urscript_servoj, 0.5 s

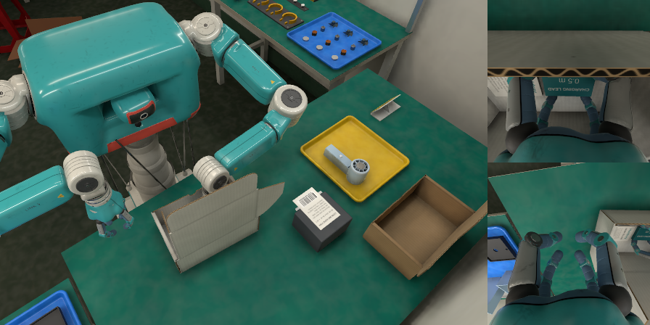R joints 73 53 -58 126 86 -98 41, 372 -166 141, 6 1 -100, 70 71 4, 31, tips 0 -22 123, 22 0 123, 0 22 123, -22 0 123. L joints 71 33 -72 101 71 -87 35, 426 84 17, 4 0 -100, -70 71 -3, 61, tips 0 37 123, 39 0 123, 0 -37 123, -38 0 123. Torso joints 360. Base. Camera 869 -97 941, -50 30 -81, 52 86 0
servoj([1.2803, 0.9175, -1.0067, 2.1951, 1.5014, -1.7103, 0.7164]) # right
rq_move(192) # right
set_thumb([0.000, -0.022, 0.123]) # right
set_index([0.022, 0.000, 0.123]) # right
set_middle([0.000, 0.022, 0.123]) # right
set_ring([-0.022, 0.000, 0.123]) # right
servoj([1.2403, 0.5831, -1.2629, 1.7653, 1.2407, -1.5162, 0.6112]) # left
rq_move(132) # left
set_thumb([0.000, 0.037, 0.123]) # left
set_index([0.039, 0.000, 0.123]) # left
set_middle([0.000, -0.037, 0.123]) # left
set_ring([-0.038, 0.000, 0.123]) # left
set_torso([0.360])
set_base([0.000, 0.000, 0.0000])

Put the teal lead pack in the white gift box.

set_thumb([0.000, -0.023, 0.124]) # right
set_index([0.023, 0.000, 0.123]) # right
set_middle([0.000, 0.023, 0.123]) # right
set_ring([-0.023, 0.000, 0.123]) # right
servoj([1.2396, 0.5815, -1.2630, 1.7598, 1.2416, -1.5144, 0.6070]) # left
rq_move(104) # left
set_thumb([0.000, 0.045, 0.123]) # left
set_index([0.046, 0.000, 0.123]) # left
set_middle([0.000, -0.045, 0.123]) # left
set_ring([-0.046, 0.000, 0.123]) # left
